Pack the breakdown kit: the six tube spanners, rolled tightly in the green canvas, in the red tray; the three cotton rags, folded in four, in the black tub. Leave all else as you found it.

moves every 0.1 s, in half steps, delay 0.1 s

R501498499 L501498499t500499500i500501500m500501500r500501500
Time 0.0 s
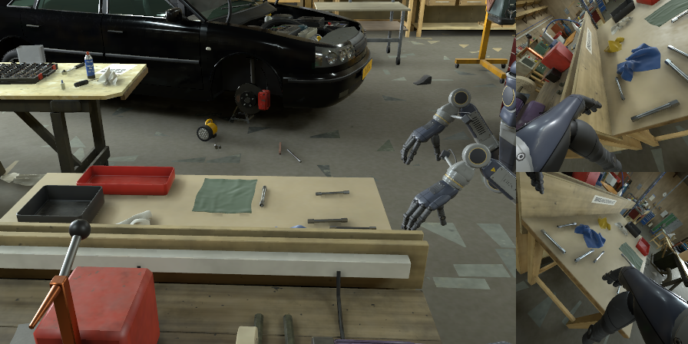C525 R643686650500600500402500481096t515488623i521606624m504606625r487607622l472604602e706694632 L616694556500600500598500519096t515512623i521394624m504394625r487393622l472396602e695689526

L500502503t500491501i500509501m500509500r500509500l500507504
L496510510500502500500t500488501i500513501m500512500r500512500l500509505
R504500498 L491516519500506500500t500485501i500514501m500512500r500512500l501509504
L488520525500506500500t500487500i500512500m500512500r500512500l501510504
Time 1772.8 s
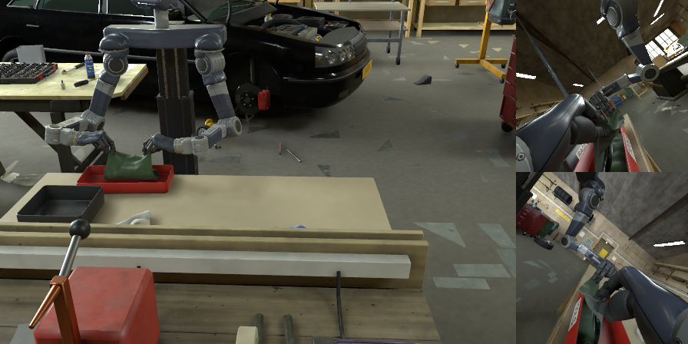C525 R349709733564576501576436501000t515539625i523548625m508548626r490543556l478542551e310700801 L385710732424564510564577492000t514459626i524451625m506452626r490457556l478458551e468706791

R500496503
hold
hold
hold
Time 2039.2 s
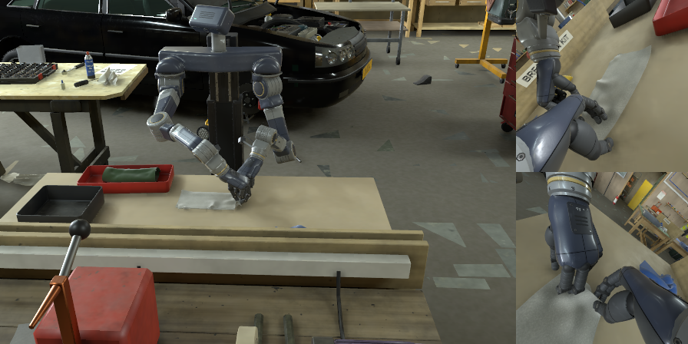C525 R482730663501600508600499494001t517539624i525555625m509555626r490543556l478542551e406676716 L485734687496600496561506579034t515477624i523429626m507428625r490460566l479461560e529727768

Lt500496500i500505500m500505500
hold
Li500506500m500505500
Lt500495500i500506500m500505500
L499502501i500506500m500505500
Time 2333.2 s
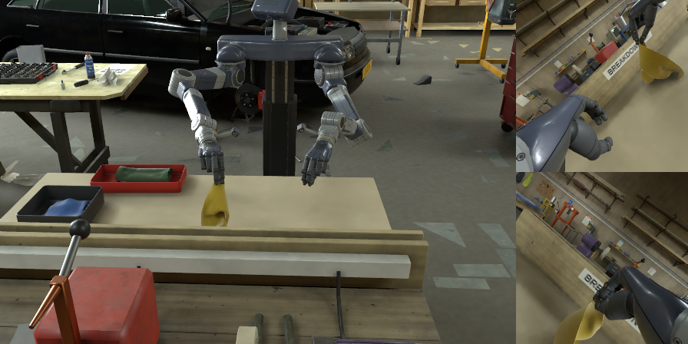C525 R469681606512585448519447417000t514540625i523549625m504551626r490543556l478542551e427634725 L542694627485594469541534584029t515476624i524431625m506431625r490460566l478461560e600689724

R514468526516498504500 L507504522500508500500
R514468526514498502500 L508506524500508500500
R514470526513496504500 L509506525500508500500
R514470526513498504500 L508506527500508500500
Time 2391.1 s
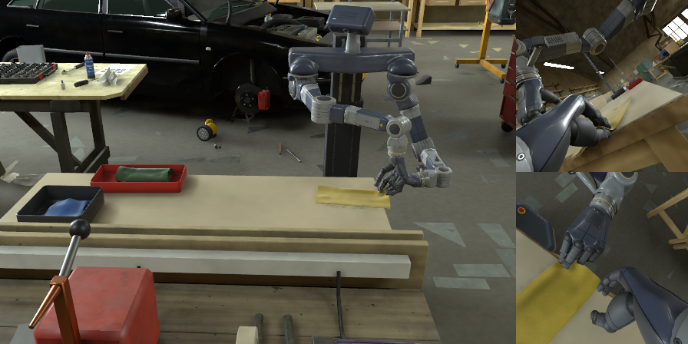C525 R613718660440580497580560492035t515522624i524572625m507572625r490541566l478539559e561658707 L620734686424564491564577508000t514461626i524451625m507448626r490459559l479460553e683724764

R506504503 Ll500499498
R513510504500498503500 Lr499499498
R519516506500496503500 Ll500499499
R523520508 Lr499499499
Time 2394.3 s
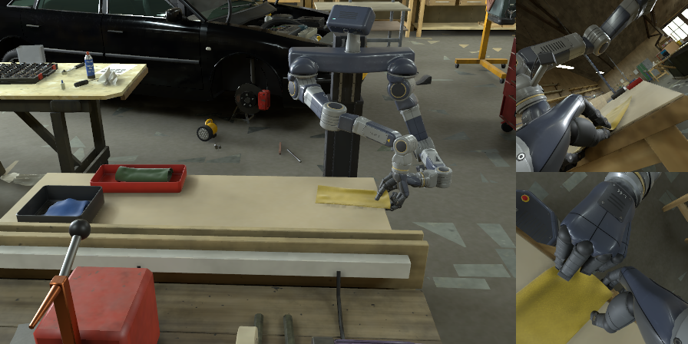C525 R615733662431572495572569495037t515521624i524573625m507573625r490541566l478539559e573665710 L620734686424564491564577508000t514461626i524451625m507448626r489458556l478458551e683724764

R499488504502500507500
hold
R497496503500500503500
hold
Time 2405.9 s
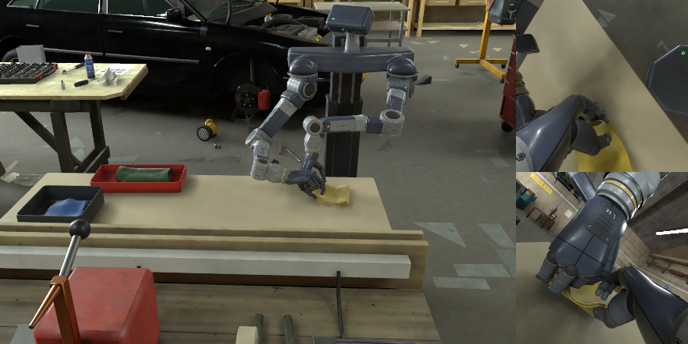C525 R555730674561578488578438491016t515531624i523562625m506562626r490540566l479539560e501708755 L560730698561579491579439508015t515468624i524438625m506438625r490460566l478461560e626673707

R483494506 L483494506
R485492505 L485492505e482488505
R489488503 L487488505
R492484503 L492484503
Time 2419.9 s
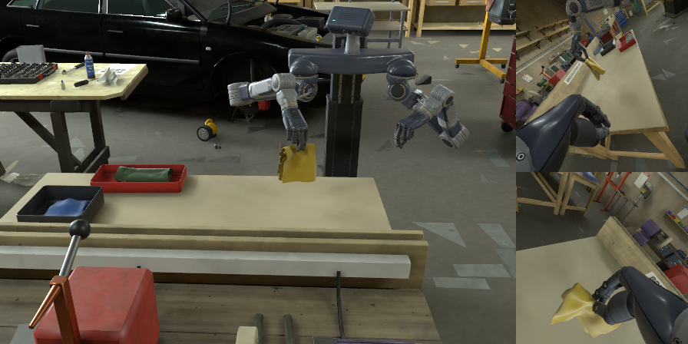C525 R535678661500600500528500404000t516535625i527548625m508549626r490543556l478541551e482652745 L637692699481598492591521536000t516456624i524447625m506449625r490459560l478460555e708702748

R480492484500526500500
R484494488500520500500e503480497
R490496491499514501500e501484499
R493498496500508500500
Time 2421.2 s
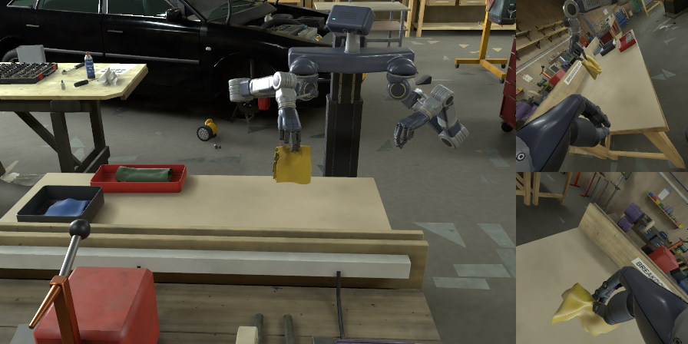C525 R530677657500600500512500401000t516535625i527548625m508549626r490543556l478541551e483648744 L637692699481598492591521536000t516456624i524447625m506449625r490459560l478460555e707702749

B500498500
B500493500
R500500503 B500487500
B500481501
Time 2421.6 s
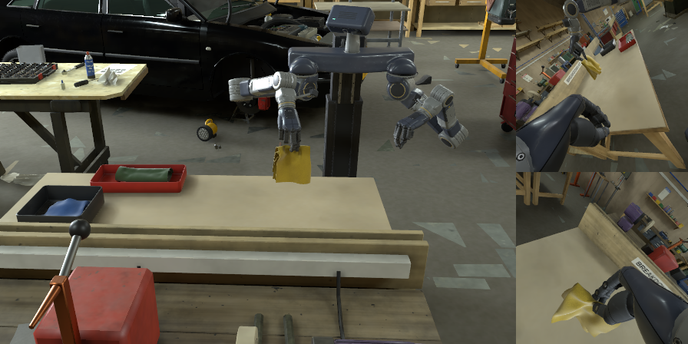C525 R529677657500600500512500401000t516535625i527548625m508549626r490543556l478541551e480648744 L635692699480598492591521536000t516456624i524447625m506449625r490459560l478460555e704702749

B500475501
B500470500
B500465500
B500460501
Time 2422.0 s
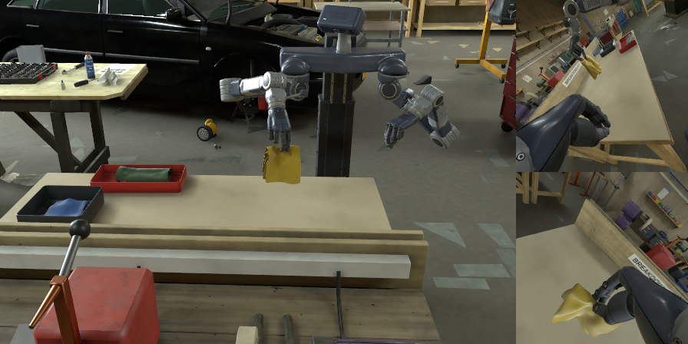C525 R518677658500600500512500401000t516535625i527548625m508549626r490543556l478541551e468649745 L624692700481598492591521536000t516456624i524447625m506449625r490459560l478460555e692702750

B500456501
B500452501
B500447501
B500443501
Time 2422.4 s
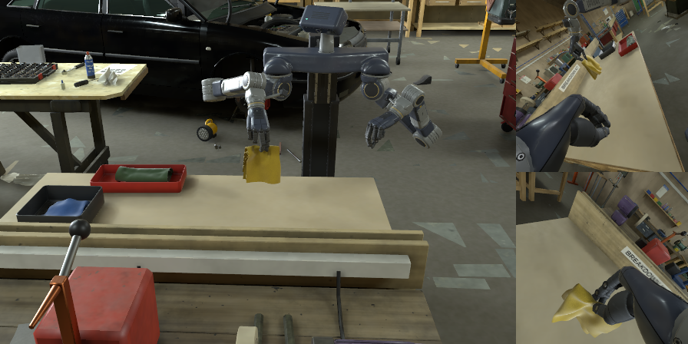C525 R495677659500600500512500401000t516535625i527548625m508549626r490543556l478541551e447649745 L601692701481598492591521536000t516456624i524447625m506449625r490459560l478460555e671702752

B500440501
B500437501
B501435501
B501433501
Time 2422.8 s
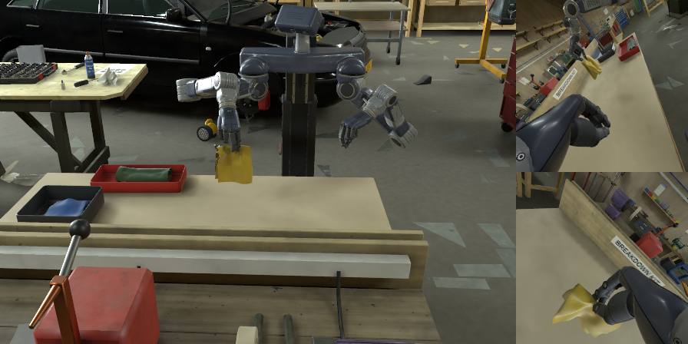C525 R471677659500600500512500401000t516535625i527548625m508549626r490543556l478541551e419649746 L577692702481598492591521537000t516456624i524447625m506449625r490459560l478460555e644702753

B500430501
B500429501
B500428501
B500428501
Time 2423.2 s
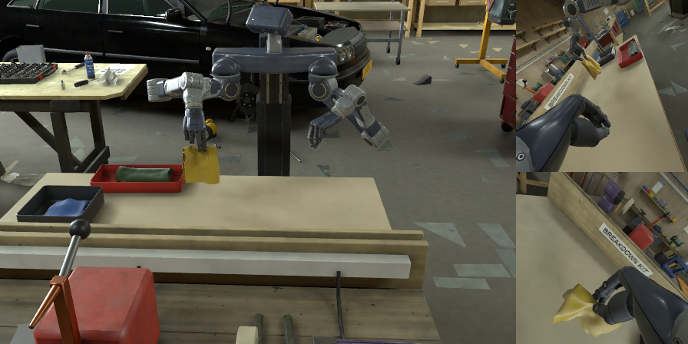C525 R441677660500600500513500401000t516535625i527548625m508549626r490543556l478541551e389649747 L547692703481598492591521537000t516456624i524447625m506449625r490459560l478460555e613702755

B500428501
B500428501
B500429502
B501430502
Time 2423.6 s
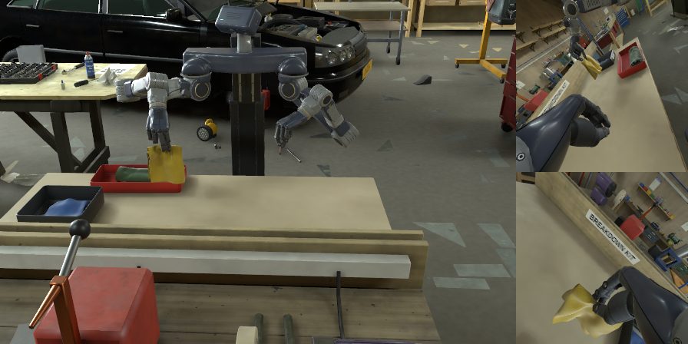C525 R410677661500600500513500401000t516535625i527548625m508549626r490543556l478541551e357649748 L515692705481598492591521537000t516456624i524447625m506449625r490459560l478460555e581702756

B501432501
R501498501 B500434501
B500437501
B500440501
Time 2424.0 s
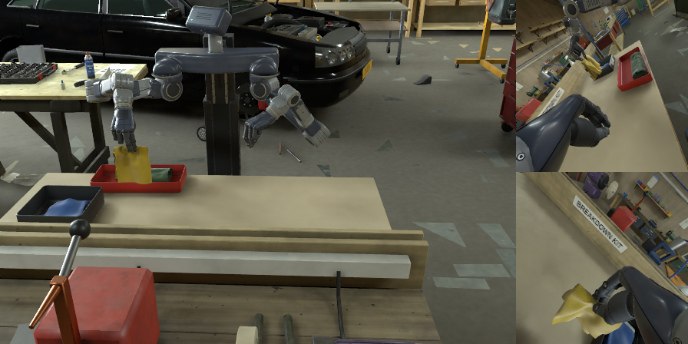C525 R381677662500600500513500401000t516535625i527548625m508549626r490543556l478541551e328649748 L486692705481598492590521538000t516456624i524447625m506449625r490459560l478460555e552702757

B500443501
B500447501
B500451501
B500456500
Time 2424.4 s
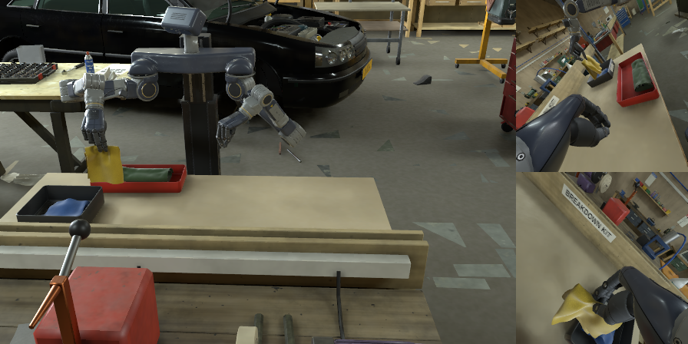C525 R356677662500600500514500401000t516535625i527548625m508549626r490543556l478541551e305648748 L462692706481598492590521538000t516456624i524447625m506449625r490459560l478460555e529702758

B500460500
B500465501
B500470501
B500475500
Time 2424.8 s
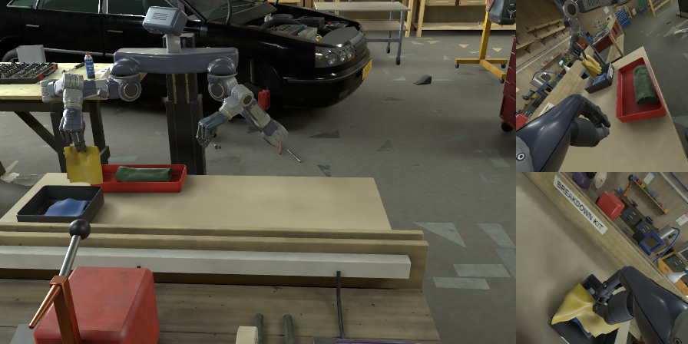C525 R340677663500600500514500401000t516535625i527548625m508549626r490543556l478541551e289648749 L445692707481598492590521538000t516456624i524447625m506449625r490459560l478460555e513702759

B500481500
B500487501
B500492500
hold
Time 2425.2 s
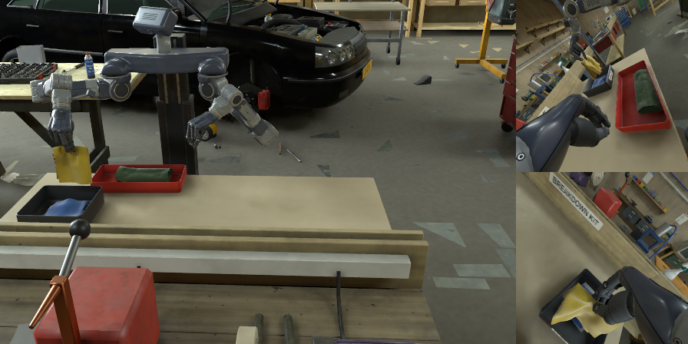C525 R332677663500600500514500401000t516535625i527548625m508549626r490543556l478541551e283648749 L437692707481598492590521538000t516456624i524447625m506449625r490459560l478460555e507702759

hold
hold
hold
hold
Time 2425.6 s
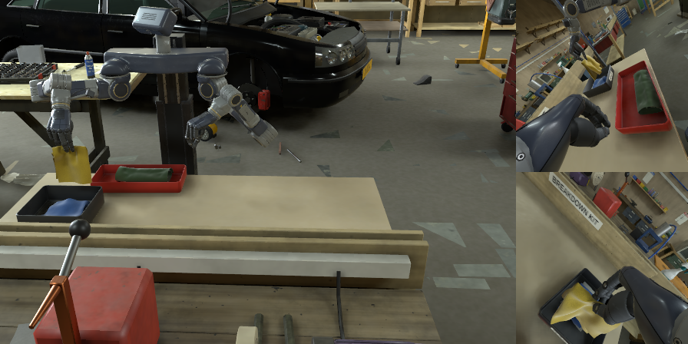C525 R332677663500600500514500401000t516535625i527548625m508549626r490543556l478541551e283648749 L437692707481598492590521538000t516456624i524447625m506449625r490459560l478460555e507702759

hold
hold
hold
hold
hold
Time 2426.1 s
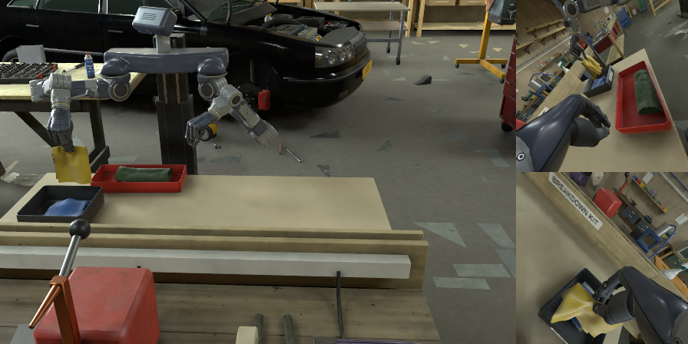C525 R332677663500600500514500401000t516535625i527548625m508549626r490543556l478541551e283648749 L437692707481598492590521538000t516456624i524447625m506449625r490459560l478460555e507702759

hold
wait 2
R494504503500502500500
R487510502500506500500
R482516502500508500500
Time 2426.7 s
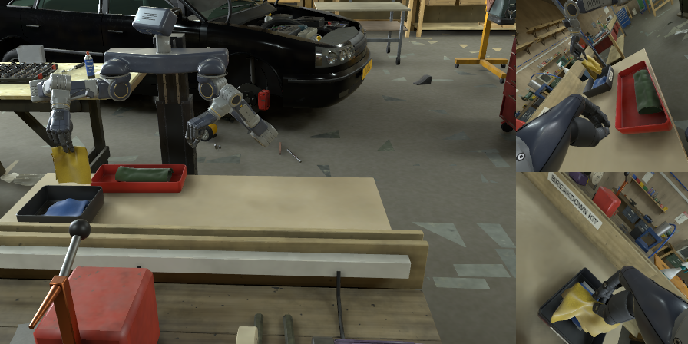C525 R331678663500600500512500401000t516535625i527548625m508549626r490543556l478541551e282649749 L437692707481598492590521538000t516456624i524447625m506449625r490459560l478460555e507702759

R480520504500508500500
R482524502500508500500
R486526501500506500500
R491528498500504500500
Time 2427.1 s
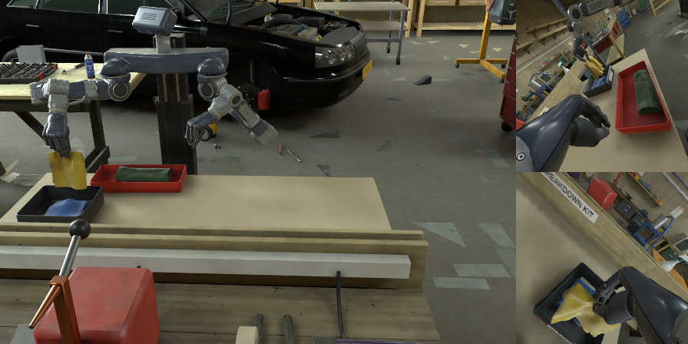C525 R327684663500600501506501400000t516535625i527548625m508549626r490543556l478541551e281652751 L437692707481598492590521538000t516456624i524447625m506449625r490459560l478460555e507702759

R497530497501504501500
R498530496e504506493
R500530494
R500528492503500500500
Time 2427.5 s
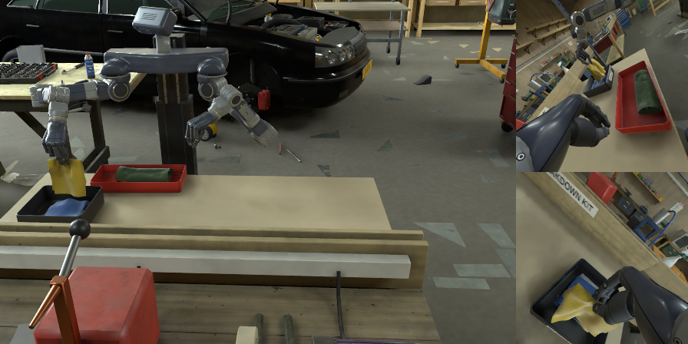C525 R326690662500600502505502400000t516535625i527548625m508549626r490543556l478541551e281655751 L437692707481598492590521538000t516456624i524447625m506449625r490459560l478460555e507702759

R500528489506500500500
R499526486506500500500
R499526483504502501500
R501524482504502501500
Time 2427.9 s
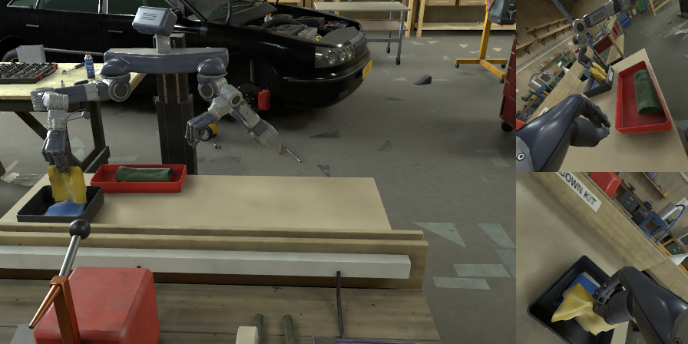C525 R326697658500600506504506400000t516535625i527548625m508549626r490543556l478541551e283657747 L437692707481598492590521538000t516456624i524447625m506449625r490459560l478460555e507702759

R499522480506502500500
R499522480507500501500
R499522480507500501500
R501520479506502500500e520500472
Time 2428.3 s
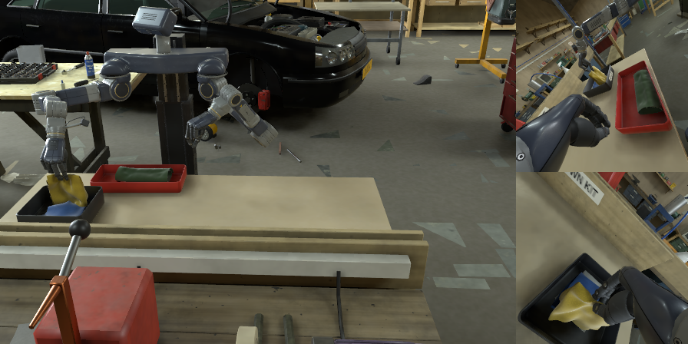C525 R326702654499599511504511401000t516535625i527548625m508549626r490543556l478541551e287659742 L437692707481598492590521538000t516456624i524447625m506449625r490459560l478460555e507702759

R499520477506502500500e519500477
R498520479507502501500
R498522479507502501500
R499520477506502500500
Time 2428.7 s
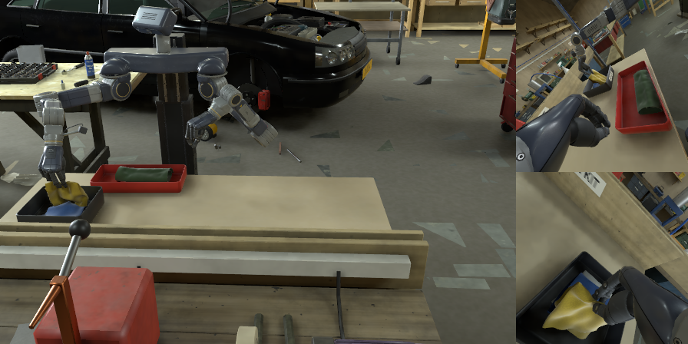C525 R325707648499599517502517401000t516535625i527548625m508549626r490543556l478541551e291659737 L437692707481598492590521538000t516456624i524447625m506449625r490459560l478460555e507702759

R499520477506500500500
R499520477507500501500
R499520477507502501500
R499520477506502500500
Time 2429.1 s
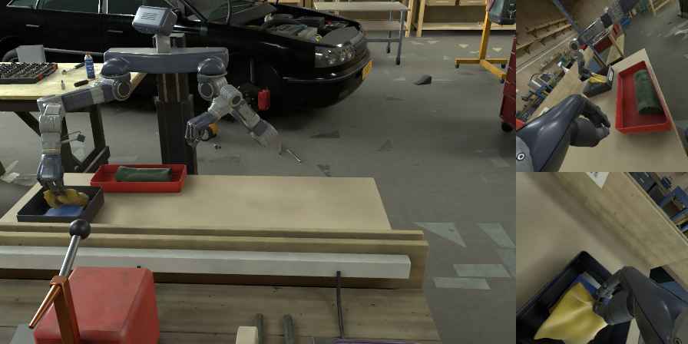C525 R325712643500597522502522403000t516535625i527548625m508549626r490543556l478541551e297661731 L437692707481598492590521538000t516456624i524447625m506449625r490459560l478460555e507702759

R499520477506502500500
R501520479506502500500
R499520480504500501500
R499520480504500501500
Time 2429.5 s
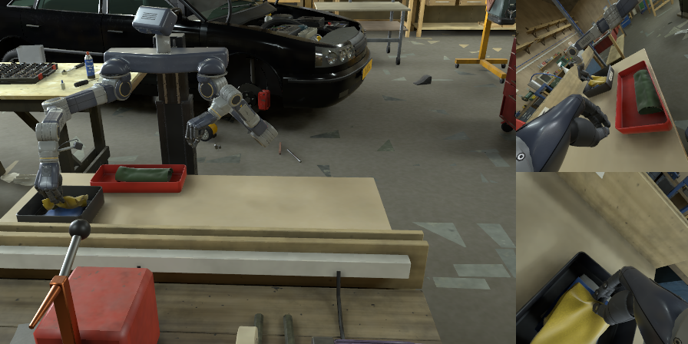C525 R325716638500596527501527404000t516535625i527548625m508549626r490543556l478541551e304662725 L437692707481598492590521538000t516456624i524447625m506449625r490459560l478460555e507702759

R499518483503500500500
R500512489503500500500
R498508493
hold
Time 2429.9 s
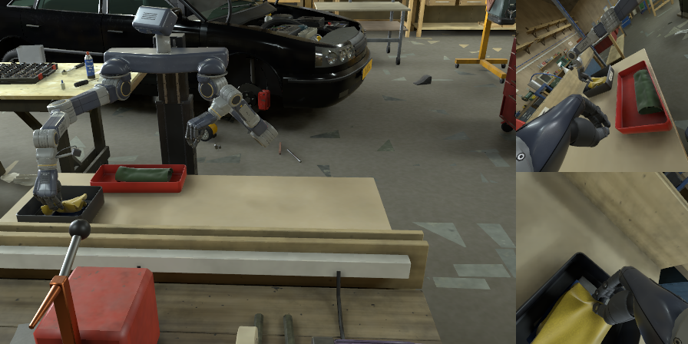C525 R325720635500596530501530404000t516535625i527548625m508549626r490543556l478541551e310663722 L437692707481598492590521538000t516456624i524447625m506449625r490459560l478460555e507702759

hold
hold
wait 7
R500500500
R501504496
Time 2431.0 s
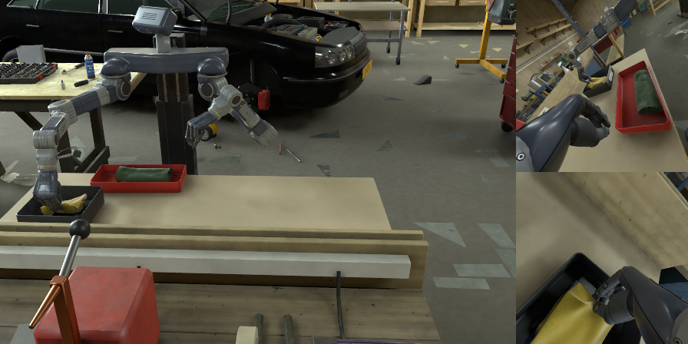C525 R325720635500596529501529404000t516535625i527548625m508549626r490543556l478541551e310663722 L437692707481598492590521538000t516456624i524447625m506449625r490459560l478460555e507702760

R500506494
R501504496
R500502500
hold
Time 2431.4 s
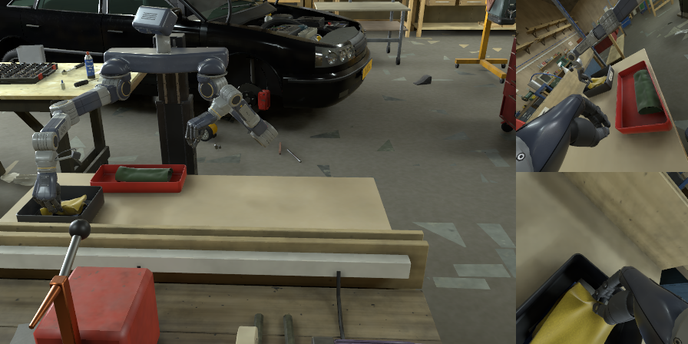C525 R325721633500596529501529404000t516535625i527548625m508549626r490543556l478541551e312663721 L437692707481598492590521538000t516456624i524447625m506449625r490459560l478460555e507702760

hold
R500498503
hold
Rt502528489i493488495
Rt501518493i495496498m498496496r500499502l500499501
Rt499503498i498507500m499508499r500499504l500499503
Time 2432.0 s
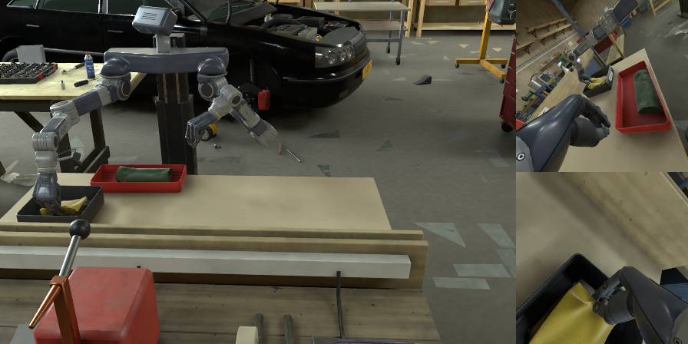C525 R325721633500596529501529404000t516535625i525548625m508549625r490543556l478541551e312664721 L437692707481598492590521538000t516456624i524447625m506449625r490459560l478460555e507702760

Rt499494499i500516501m499516500r500498509l500499505
Rt499492500i500516500m499517501l501499504
Ri499513500l500499502
Ri499504499m499505500r500500502l500500502
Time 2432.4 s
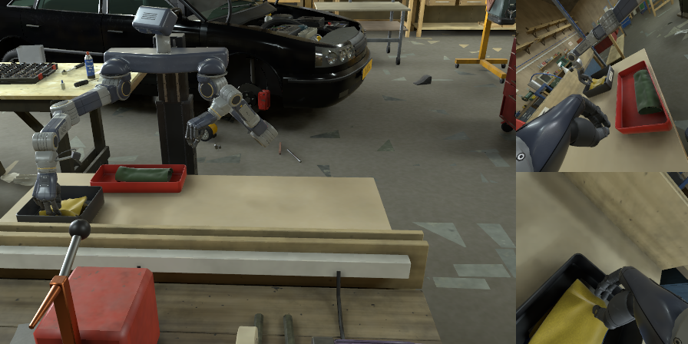C525 R325721633500596529501529404022t515529624i524565626m506566625r490541565l479540556e312663721 L437692707481598492590521538000t516456624i524447625m506449625r490459560l478460555e507702760

Rt500499500l500500502
Ri500499500
R499498504l500500502
R500498506m500500501
Rl501500501
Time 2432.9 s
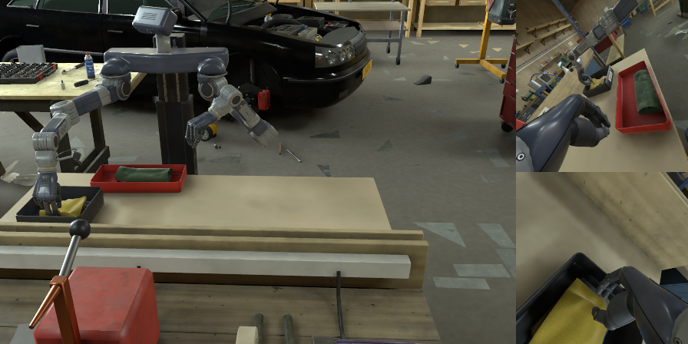C525 R325721633500596529501529404023t515528624i524566625m506567625r490541566l478540559e312664721 L437692707481598492590521538000t516456624i524447625m506449625r490459560l478460555e507702759

R500498506
Rm500499500
hold
hold
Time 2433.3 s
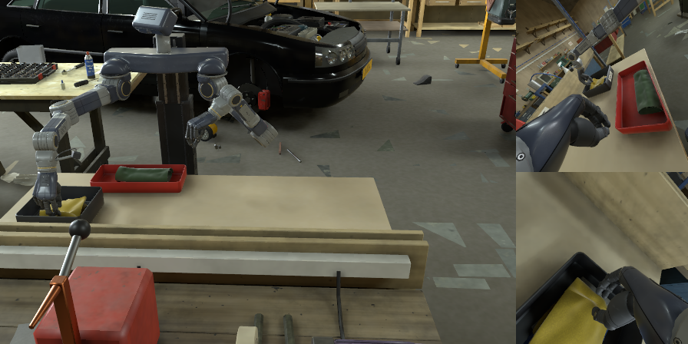C525 R325721634500596529501529404023t515528624i524566625m506565626r490541566l479540559e311664721 L437692707481598492590521538000t516456624i524447625m506449625r490459560l478460555e507702760

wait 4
R500490503
R500480503
R499472501
R500466500
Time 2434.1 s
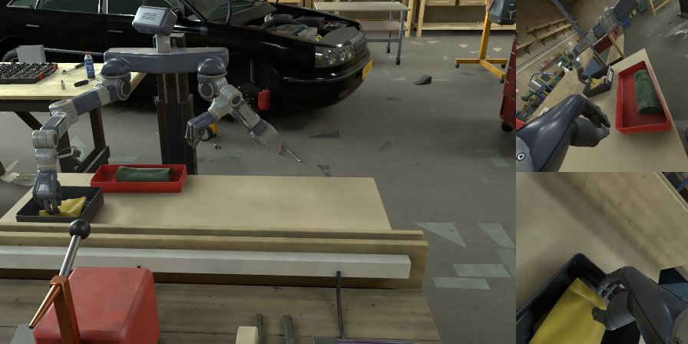C525 R325718634500596529501529404023t515528624i524566625m506565626r490541566l479540559e311662721 L437692707481598492590521538000t516456624i524447625m506449625r490459560l478460555e507702760

R502466504497498500500
R500466508496498502500e486482506
R499466513493500502500e476482511
R502468515490498499500e469488515
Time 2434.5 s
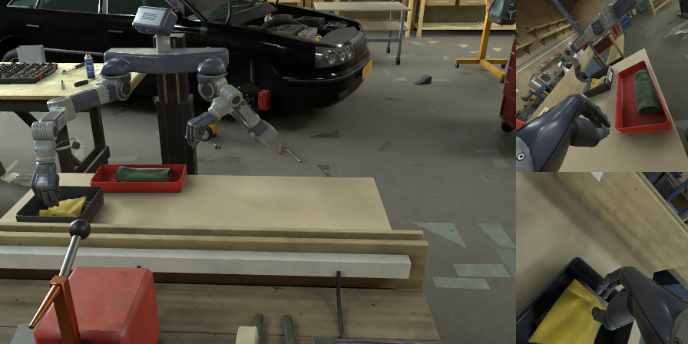C525 R325710634499597526501526404023t515528624i524566625m506565626r490541566l479540559e308658723 L437692707481598492590521538000t516456624i524447625m506449625r490459560l478460555e507702759

R502468518490498499500
R501470520490498499500
R502470521490498499500
R502472524490498499500
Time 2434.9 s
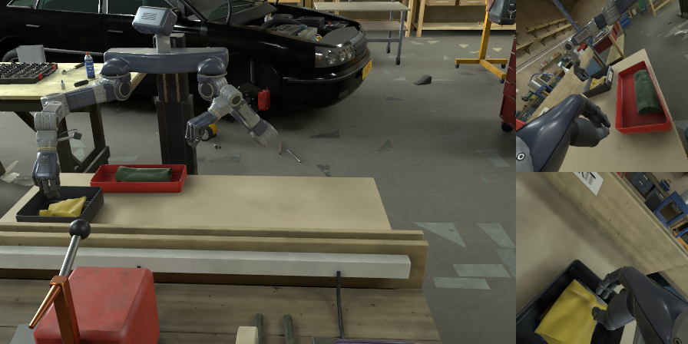C525 R325704638499598518503518402023t515528624i524566625m506565626r490541566l479540559e300657728 L437692707481598492590521538000t516456624i524447625m506449625r490459560l478460555e507702759

R504472525490498499500
R504474525490498499500
R504476525490498499500
R502476527490498499500
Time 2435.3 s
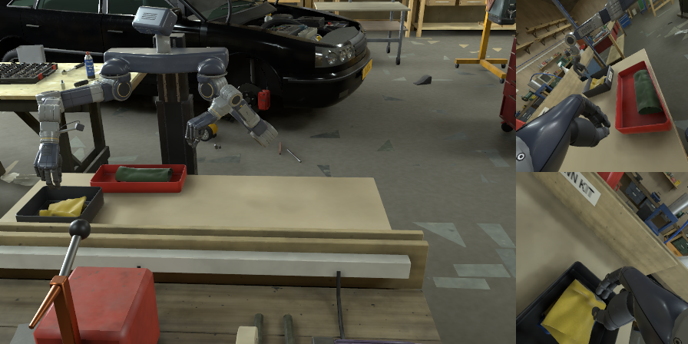C525 R326699643499599510504510401023t515528624i524566625m506565626r490541566l479540559e293656735 L437692707481598492590521538000t516456624i524447625m506449625r490459560l478460555e507702759

R501476525490498499500
R502478521493498499500
R504484517494498500500e489494512
R502488513496498499500e491492513
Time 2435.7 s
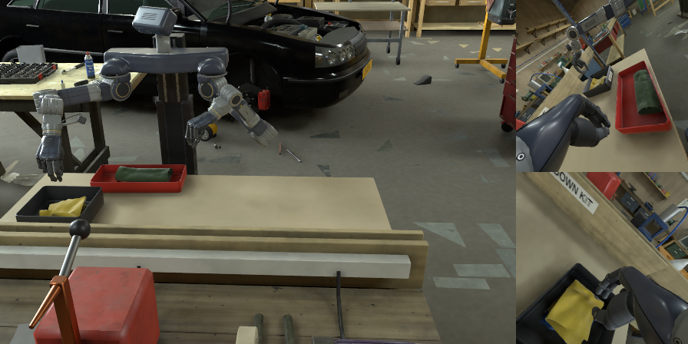C525 R326694647499600504506504400023t515528624i524566625m506565626r490541566l479540559e289656739 L437692707481598492590521538000t516456624i524447625m506449625r490459560l478460555e507701760

hold
R500498506500500500500
hold
hold
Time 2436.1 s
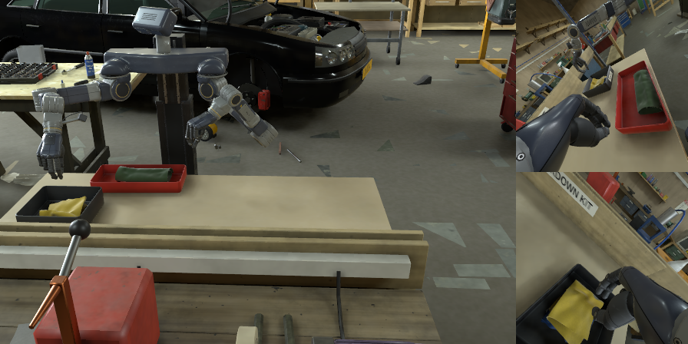C525 R327694648500600503506503400023t515528624i524566625m506565626r490541566l479540559e288655741 L437692707481598492590521538000t516456624i524447625m506449625r490459560l478460555e507702759

L498514509499504504500
L495530517499510507500
L494544524496516510500
L493552526495518512500
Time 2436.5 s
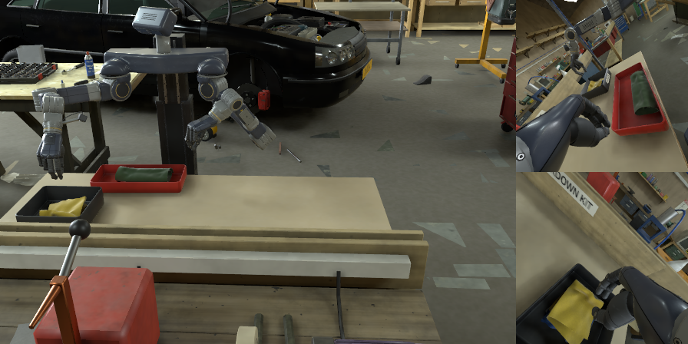C525 R327694648500600503506503400023t515528624i524566625m506565626r490541566l479540559e288655741 L436698710476597492592526531000t516456624i524447625m506449625r490459560l478460555e503709765

L491556527496520513500
L491556527496520513500
L492558523496520513500e451540547
L492560520498518514500e452534543
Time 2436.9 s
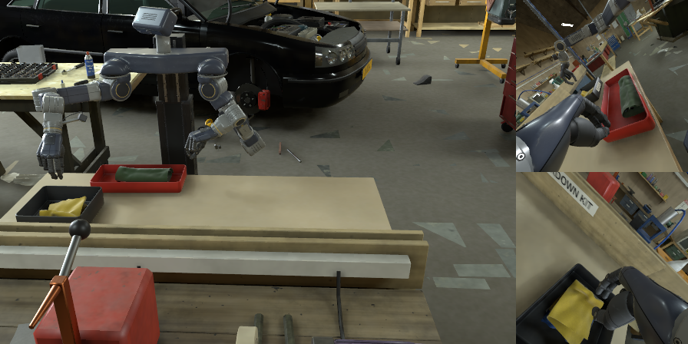C525 R327694648500600503506503400023t515528624i524566625m506565626r490541566l479540559e288655741 L434710715465593493592536516000t516456624i524447625m506449625r490459560l478460555e491720777

L494560516499518516500
L495560512499516516500
L495558509499516513500
L495554509499514513500
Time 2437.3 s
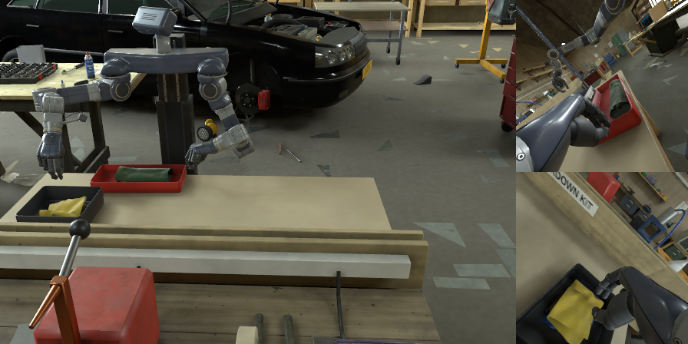C525 R327694648500600503506503400023t515528624i524566625m506565626r490541566l479540559e288655740 L432723718453588498588547505000t516456624i524447625m506449625r490459560l478460555e480726783

L496540507499510510500
L499524504499506507500
L500512503
R501498501 L500504503500502500500
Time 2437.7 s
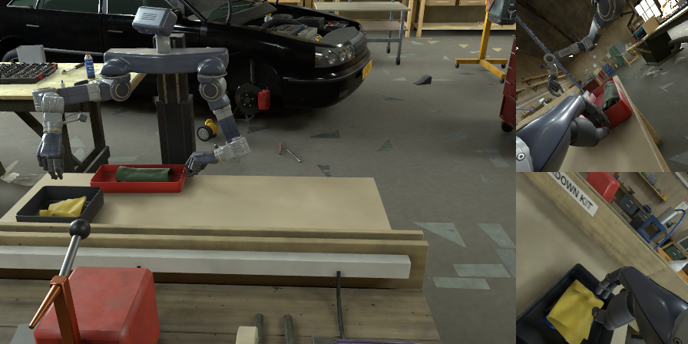C525 R326694648500600503506503400023t515528624i524566625m506565626r490541566l479540559e288655740 L431730719448586500586552500000t516456624i524447625m506449625r490459560l478460555e476728785

hold
hold
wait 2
L501498501
hold
